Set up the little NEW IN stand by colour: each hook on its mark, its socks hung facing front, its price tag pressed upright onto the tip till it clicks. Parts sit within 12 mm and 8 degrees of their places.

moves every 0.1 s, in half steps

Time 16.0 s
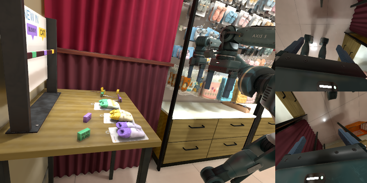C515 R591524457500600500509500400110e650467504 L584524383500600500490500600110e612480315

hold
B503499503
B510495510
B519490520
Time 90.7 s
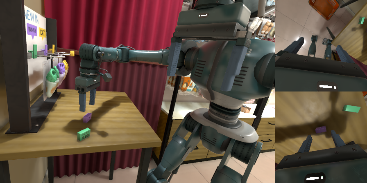C515 R459557380500600500483500401065e481503453 L532506316500600500438500578110e596465280

R502530500498500500500
R502560500498498502500
R500566502
R500552502500500500460
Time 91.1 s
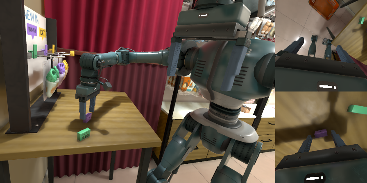C515 R460567380499600499484499401065e481506453 L532506316500600500438500578110e596465280

R500532502500500500460
R500512500498500500460
R500502498500500500460
R500500500500500500460
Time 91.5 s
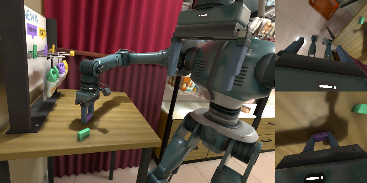C515 R460571380499600499484499401041e482508453 L532506316500600500438500578110e596465280

R500500500500500500490
R500500500500500500490
R500500500500500500490
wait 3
R500474500
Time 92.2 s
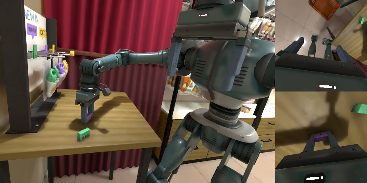C515 R460571380499600499484499401041e482508453 L532506316500600500438500578110e596465280

R500446500500502500500
R505430505500512500500
R510426513500524500500
R513434523500540500500
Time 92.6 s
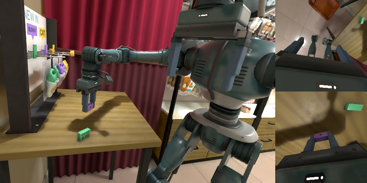C515 R460560381499600499478499402041e482503455 L532506316500600500438500578110e596465280

R516450530500552500500
R518462530500556500500
R518466530500556500500
R518468532502556500500
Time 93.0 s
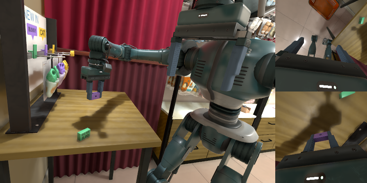C515 R464548388498600499438498421041e484500462 L532506316500600500438500578110e596465280

R518470532502556498500
R513468529500556500500
R509468529500556500500
R505468528500556500500
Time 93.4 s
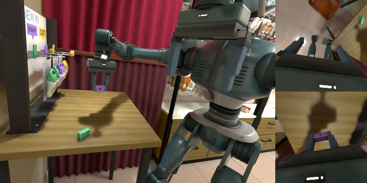C515 R467541395498600500411499455041e486498468 L532506316500600500438500578110e596465280

R501468526502556500500e508484517 Le500500500
R497470525502556500500
R491468523502556500500
R484468522502558500500
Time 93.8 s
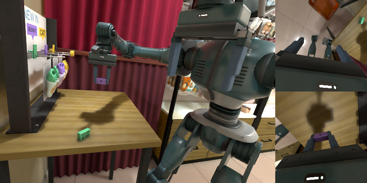C515 R466534401499600502400499496041e488495471 L532506316500600500438500578110e596465280

R480468520502558500500
R478470519502556500500
R474470517502554500500
R468468516502554500500
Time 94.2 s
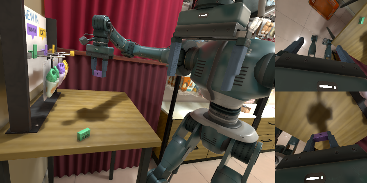C515 R461527405501600503408499538041e488494471 L532506316500600500438500578110e596465280

R463468514502556500500
R461470513502556500500
R459468513502556500500e494484487
R457468511500556498500e494472485
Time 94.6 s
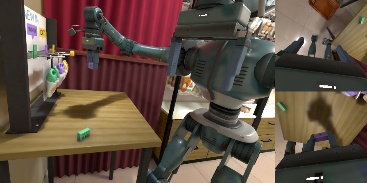C515 R452520408503600503432500574041e486491468 L532506316500600500438500578110e596465280

R451468510500554498500e494466481
R442470505502550500500e493464473
R436472502502542500500e489464461
R441480495500526500500e487470455
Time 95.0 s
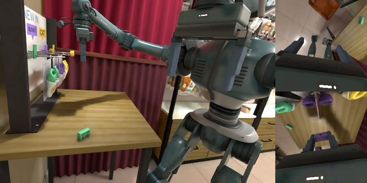C515 R440513409506600502465500594041e484483461 L532506316500600500438500578110e596465280

R454490489500508502500e489484461
R473496491
R487500495
R496500498
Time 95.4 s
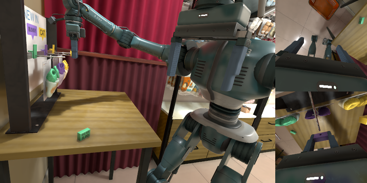C515 R433511407505600502468500595041e483481455 L532506316500600500438500578110e596465280

hold
hold
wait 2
R494500499
R486502498500502500500
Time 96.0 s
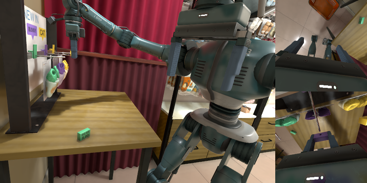C515 R433511407505600502468500595041e482481455 L532506316500600500438500578110e596465280

R483502496
R485502496
R483502496
R483502494
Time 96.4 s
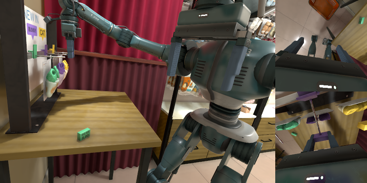C515 R429512406505600502469500595041e482480451 L532506316500600500438500578110e596465280

R489502495
R496500498
hold
hold
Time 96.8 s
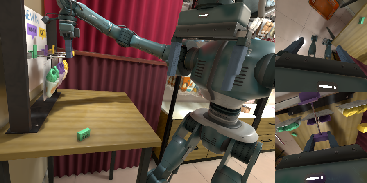C515 R428512406506600502469500595041e481480449 L532506316500600500438500578110e596465280

R492502497
R487504495
R483506494
R479508494
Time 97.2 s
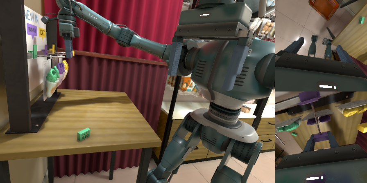C515 R428512406507600503469500595041e481480448 L533506316500600500438500578110e596465280

hold
R479510494
hold
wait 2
R485506496
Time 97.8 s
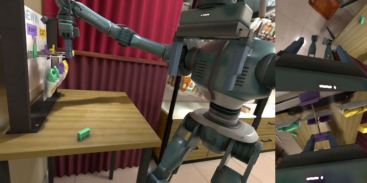C515 R428512406507600503468500595041e481480447 L533506316500600500438500578110e596465280

R492504497
R496502498
R500500500
R502498500
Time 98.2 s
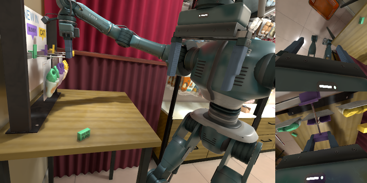C515 R428512406505600502469500595041e481480449 L532506316500600500438500578110e596465280

R504498500
hold
hold
R502498500500500500517
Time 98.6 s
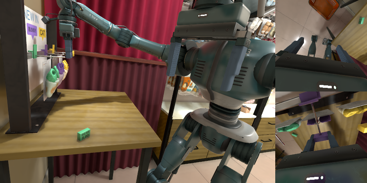C515 R428512406505600502469500595041e481480450 L532507316500600500438500578110e596465280

R500498500
R498498500
hold
hold
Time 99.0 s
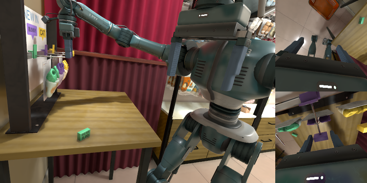C515 R428512406505600502469500595058e481480449 L532506316500600500438500578110e596465280

hold
hold
hold
R523482505e507488521
R546466511e517474544
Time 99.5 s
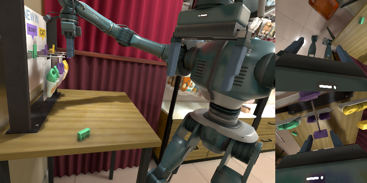C515 R431509406505600502469500595058e482479451 L532507316500600500438500578110e596465280

R565480506498504504500e521484562
R574508493497510506507
R560536465495518513500
R541552441496524517500
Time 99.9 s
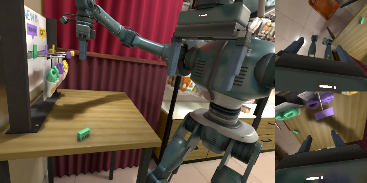C515 R445513402497600499478500598065e486479463 L532506316500600500438500578110e596465280

R532558428498528518500
R530558428498528520500
R528558428499526522500
R528558428499528524500
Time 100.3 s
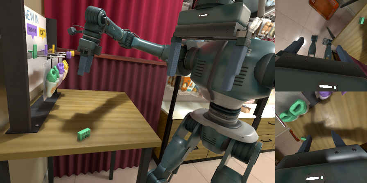C515 R452526387481598500499499600065e484482459 L532506316500600500438500578110e596465280

R528558428501528524500e484500448
R530558430503528526500e484496435
R530556432503528528500
R528554434505528528500
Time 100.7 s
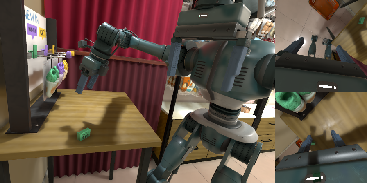C515 R459539372462592508520499598065e480482445 L532506316500600500438500578110e596465280

R528556432507528527500
R528556432507526527500
R530554434509526529500
R531550438511526527500
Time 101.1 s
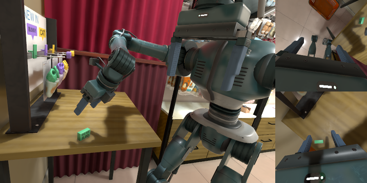C515 R465551357447581523540500592065e480486419 L532506316500600500438500578110e596465280

R526542449509522521500
R520530463508516515500
R510516481505508509500
R503508492500504504500
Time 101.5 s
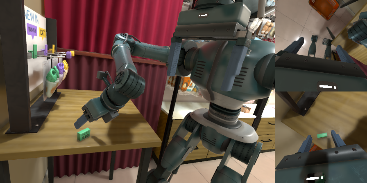C515 R469557350442574533549500587065e485492402 L532506316500600500438500578110e596465280

R500504498
R500502498500500500500
hold
hold
hold
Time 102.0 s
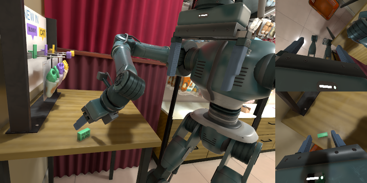C515 R469557350442574533550500587065e486492401 L532506316500600500438500578110e596465280

R495528505500498502500
R489554507498498502500
R487558510
R487548508500500500460
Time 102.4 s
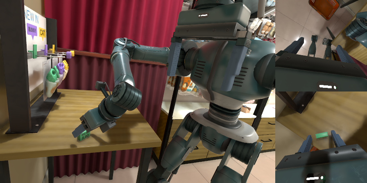C515 R467566351441574532549501587065e486497402 L532507316500600500438500578110e596465280

R492528503500498500460
R498510500500498500460
R500502500500500500460
R500500500500500500460
